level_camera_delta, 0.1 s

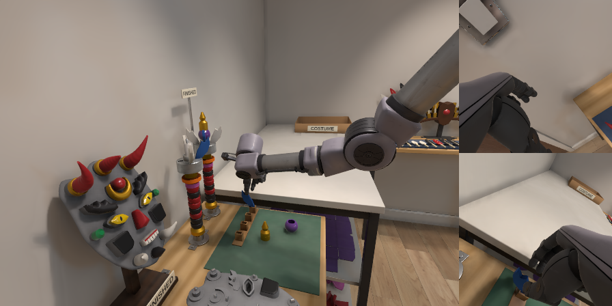R 44 402 812, -13 99 5, 35 0 94, 23, tips 15 28 125, 22 66 125, 5 65 125, -11 40 66, -27 38 59. L -323 218 -53, 0 100 0, 94 0 -34, 96, tips 15 12 123, 26 -105 124, 5 -106 125, -16 -106 122, -40 -102 103. Base. Camera 500, -2 30 95, 100 6 0

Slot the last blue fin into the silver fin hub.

R492513502500500500491t500504500i500497500m500495500r500500500l500500500 L500500500 B500500500
